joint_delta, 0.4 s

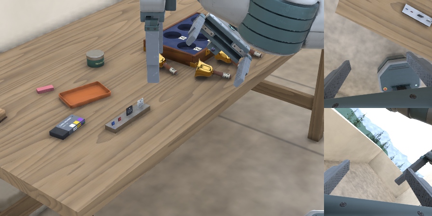R joints 74 29 -92 122 -30 -14 -116, 509 174 277, 18 98 4, 76 -16 63, 128. L joints 107 34 -93 91 104 -96 57, 640 191 279, 0 0 -100, 0 -100 0, 128. Torso joints 675. Camera 564 1239 808, 5 -85 -52, -100 -5 -1

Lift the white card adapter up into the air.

R429450507541596268531500
